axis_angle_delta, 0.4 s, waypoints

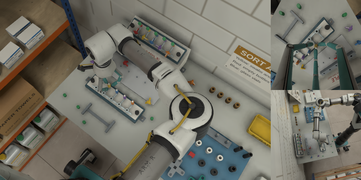R 481 66 62, 0 0 -100, 98 18 0, 23, tips 0 -18 199, 15 9 200, -16 9 200. Base. Camera 191 -249 1006, 32 20 -92, 54 -84 0

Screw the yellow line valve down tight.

position: 0.1 0.0 -0.1; rotation: 0.27 -0.04 0.96 0.4; gripper: 1.7; thumb: 0.0 0.5 0.0; index: -0.4 -0.2 0.0; middle: 0.5 -0.2 0.0
base: 0.0 0.0 0.0
